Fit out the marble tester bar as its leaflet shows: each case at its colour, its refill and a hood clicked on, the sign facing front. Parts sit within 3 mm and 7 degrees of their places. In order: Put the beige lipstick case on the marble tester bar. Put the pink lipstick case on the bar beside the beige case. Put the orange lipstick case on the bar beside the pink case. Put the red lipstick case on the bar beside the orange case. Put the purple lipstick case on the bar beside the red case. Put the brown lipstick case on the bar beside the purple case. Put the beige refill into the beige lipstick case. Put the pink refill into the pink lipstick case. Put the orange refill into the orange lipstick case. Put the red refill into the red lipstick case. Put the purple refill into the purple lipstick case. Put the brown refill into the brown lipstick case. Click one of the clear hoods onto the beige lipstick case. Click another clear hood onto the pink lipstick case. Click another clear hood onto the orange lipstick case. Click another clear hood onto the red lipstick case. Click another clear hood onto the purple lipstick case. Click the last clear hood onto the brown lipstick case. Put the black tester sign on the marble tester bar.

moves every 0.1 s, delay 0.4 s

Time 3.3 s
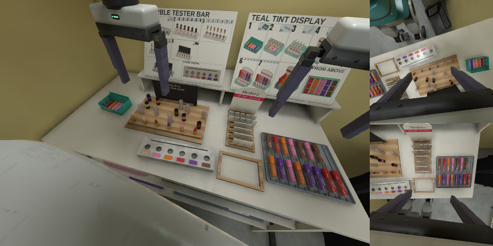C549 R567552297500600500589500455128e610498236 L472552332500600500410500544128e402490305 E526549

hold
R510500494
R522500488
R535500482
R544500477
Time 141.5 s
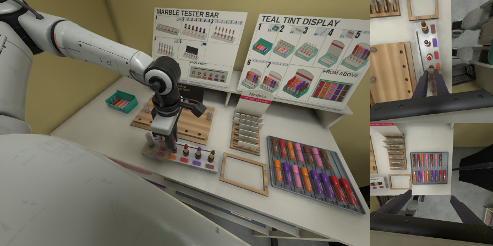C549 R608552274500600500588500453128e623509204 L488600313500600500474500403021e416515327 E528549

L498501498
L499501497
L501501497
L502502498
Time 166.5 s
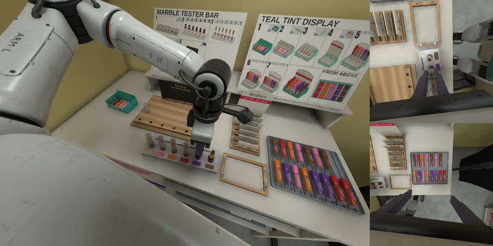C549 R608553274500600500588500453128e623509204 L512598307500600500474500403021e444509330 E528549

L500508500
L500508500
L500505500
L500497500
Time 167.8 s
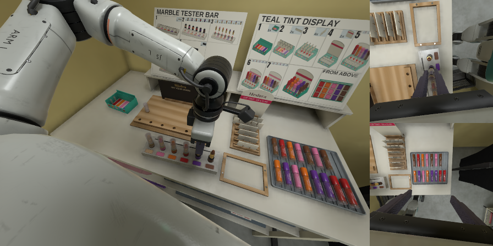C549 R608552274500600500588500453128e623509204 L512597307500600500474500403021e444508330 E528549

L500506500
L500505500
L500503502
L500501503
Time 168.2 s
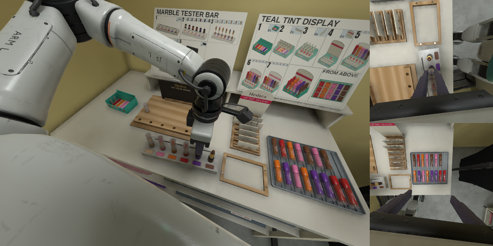C549 R608552274500600500588500453128e623509204 L512599307500600500474500403021e444509330 E528549

L499500501
L498500499
L498500498
L499500497
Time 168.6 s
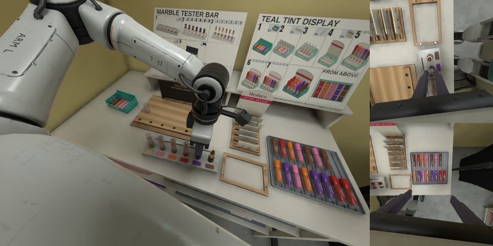C549 R608552274500600500588500453128e623509204 L512601308500600500474500403021e444510331 E528549

L500500497
L502501497
L503501499
L504500501
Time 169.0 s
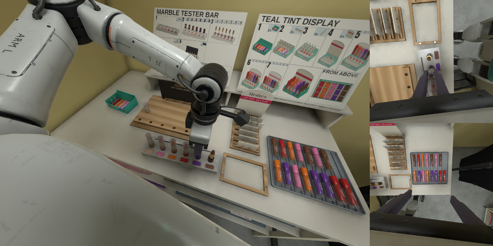C549 R608552274500600500588500453128e623509204 L511601307500600500474500403021e443510331 E528549

L503500502
L501500503
L498501502
L497501500
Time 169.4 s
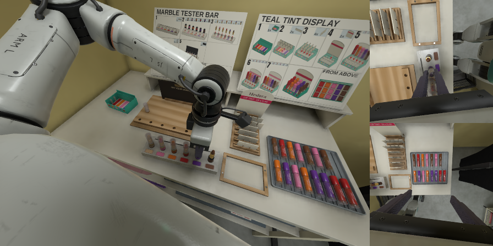C549 R608552274500600500588500453128e623509204 L512601306500600500474500403021e445510331 E528549

L498501499
hold
hold
L500503500
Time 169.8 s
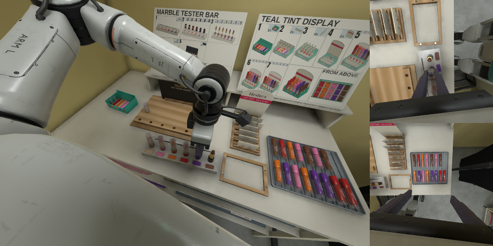C549 R608552274500600500588500453128e623509204 L512601307500600500474500403021e445510331 E528549

L500506500
L500507500
L500509500
L499506500
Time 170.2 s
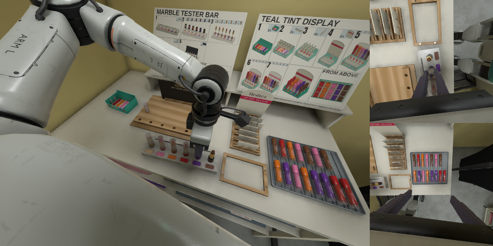C549 R608552274500600500588500453128e623509204 L512602307500600500474500403021e444511331 E528549

L499501500
hold
L500501500
hold
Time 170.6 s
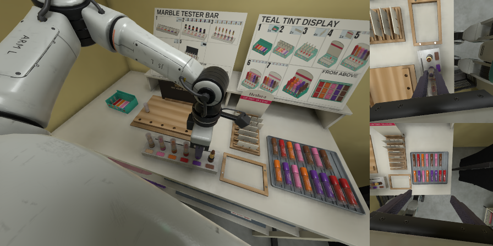C549 R608552274500600500588500453128e623509204 L512602307500600500474500403021e445511331 E528549

hold
L500501500500500500513
hold
hold
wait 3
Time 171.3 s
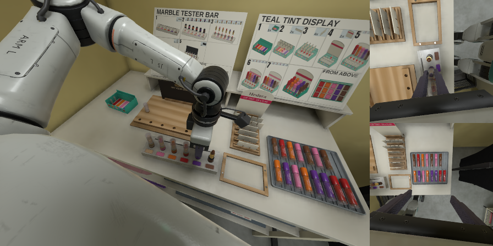C549 R608552274500600500588500453128e623509204 L512602307500600500474500403021e444511331 E528549

L500497500
L500486500
L499474501
L494464506e484483494
L488460513e476484493
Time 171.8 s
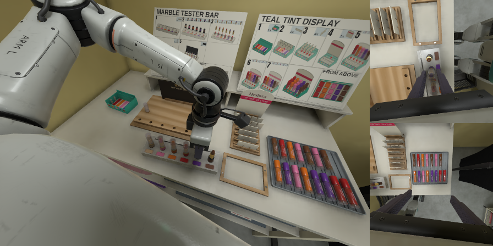C549 R608552274500600500588500453128e623509204 L512602307500600500474500403034e444511331 E528549

L478473524e467495495
L469491534e460505496
L465503538e459512496
L464507539e462513494
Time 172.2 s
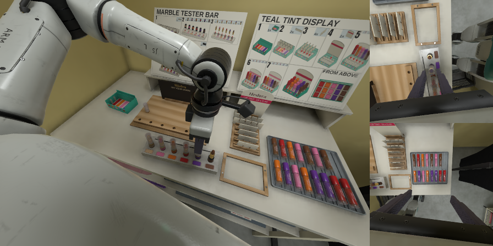C549 R608552274500600500588500453128e623509204 L510592308500600500474500403034e440506329 E528549

L464509538
L465508538
L465508538
L465508538
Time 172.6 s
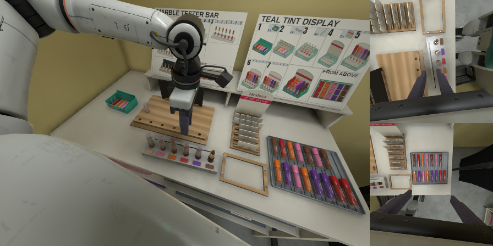C549 R608552274500600500588500453128e623509204 L498585322501600500474500403034e424507327 E528549

L465509539
L465508538e483508492
L465508538e487506493
L465508538e490507495
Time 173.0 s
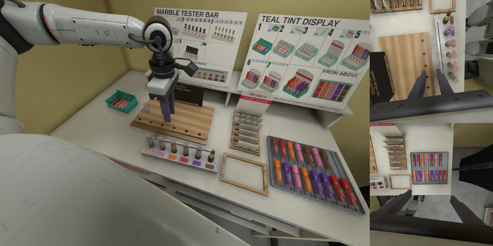C549 R608552274500600500588500453128e623509204 L480589341500600499474500403034e406516322 E528549

L465508538e493507497
L466508538e497505499
L471508532
L477508525
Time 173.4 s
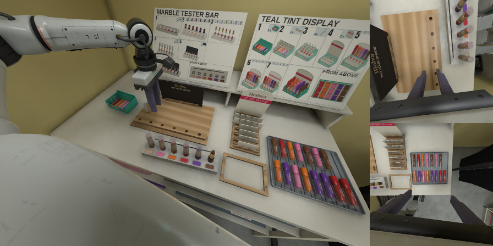C549 R608552274500600500588500453128e623509204 L467592356500600499474500403034e401519320 E528549

L488509514
L497510505
L500507501
hold
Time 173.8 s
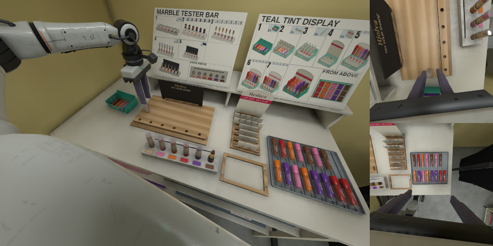C549 R608552274500600500588500453128e623509204 L452596372500600499474499403034e399522319 E528549

hold
hold
hold
L502504498
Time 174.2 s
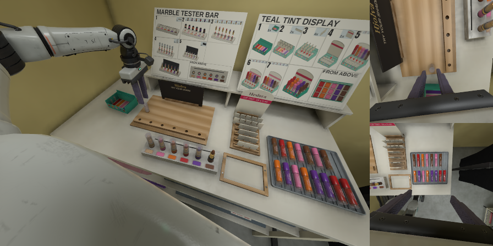C549 R608552274500600500588500453128e623509204 L448600376500600500474500403034e399523320 E528549

L503508496
L502513497
L500516499
L500518500
L500519501
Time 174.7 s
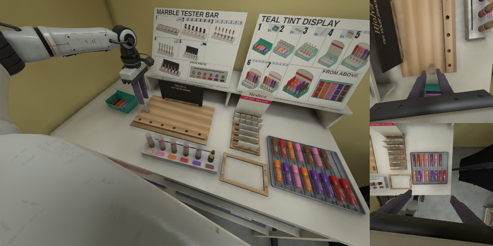C549 R608552274500600500588500453128e623509204 L449601375500600500474500403034e399523320 E528549

L500516501
L499511500
L500505500
hold
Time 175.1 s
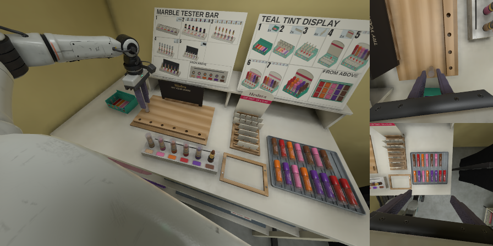C549 R608552274500600500588500453128e623509204 L449607375500600500474500403034e400525320 E528549

hold
L500500499500500500476
hold
hold
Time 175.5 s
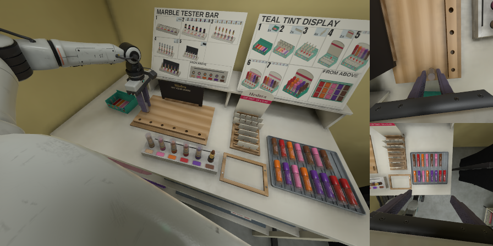C549 R608552274500600500588500453128e623509204 L449613375500600500474500403034e400527321 E528549

hold
L500498500
L502488498
L507478494
L518475484e499490498
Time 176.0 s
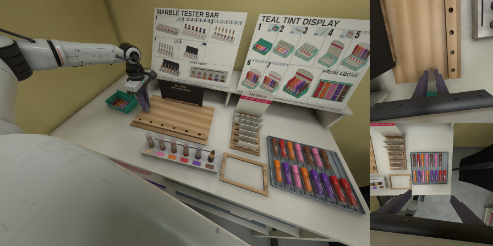C549 R608552274500600500588500453128e623509204 L449613375500600500474500403021e400527321 E528549

L528478473e501489499
L533483468e504490501
L535487467e509491504
L536489466
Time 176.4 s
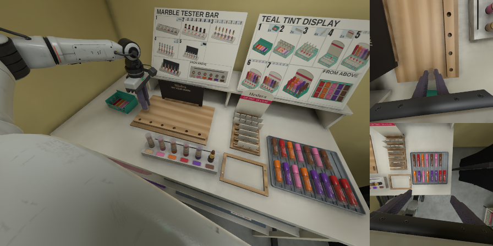C549 R608552274500600500588500453128e623509204 L450607373500600500475500403021e399525320 E528549

L536489466
L536488466
L535488466
L535488466e523486508
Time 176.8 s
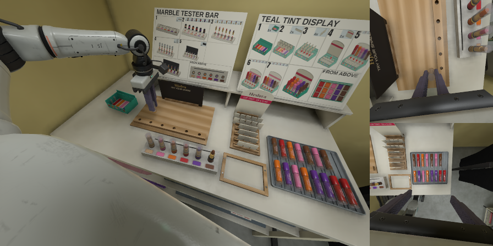C549 R608552274500600500588500453128e623509204 L464599360500600501475501403021e401521321 E528549

L536489466e526485508
L536489467e529487508
L536488466e531487507
L536488466e534486505
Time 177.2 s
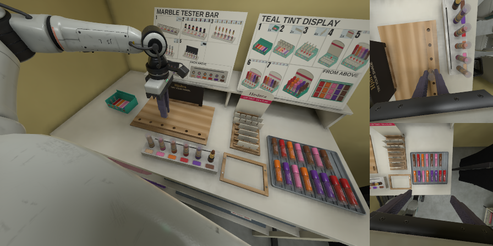C549 R608552274500600500588500453128e623509204 L480594345499600501474500403021e409517324 E528549

L535489466e536486503
L536488467e538486501
L536488467
L535490466
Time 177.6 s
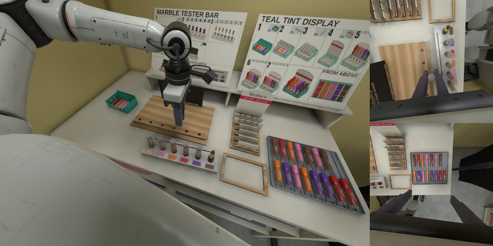C549 R608553274500600500588500453128e623509204 L496589330499600501475500403021e422510327 E528549

L533493468
L524505478
L513517488
L505517496
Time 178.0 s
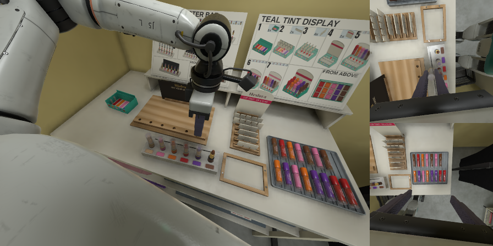C549 R608552274500600500588500453128e623509204 L512584315499600500475500403021e440504328 E528549

L501511499
L499505500
hold
L500500500
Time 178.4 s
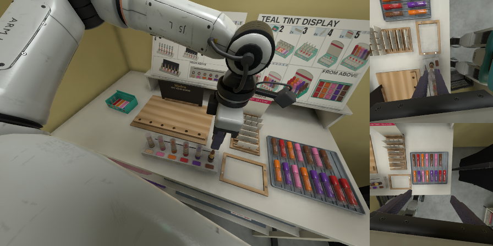C549 R608553274500600500588500453128e623509204 L523585304499600500475500403021e453503327 E528549

hold
hold
hold
L499504501
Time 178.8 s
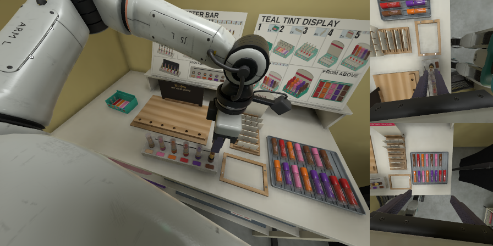C549 R608552274500600500588500453128e623509204 L523588304500600500475500403021e454504328 E528549

L499508501
L499511500
L499513499e502502501
L500513500
L500511500
L500506500
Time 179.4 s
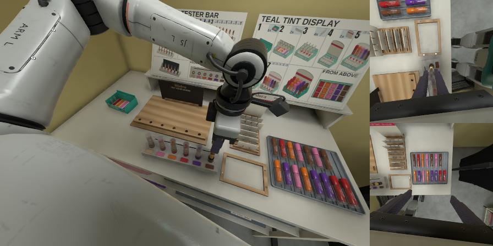C549 R608552274500600500588500453128e623509204 L523590304500600500474500403021e454505328 E528549

hold
hold
L500506500
L500512500
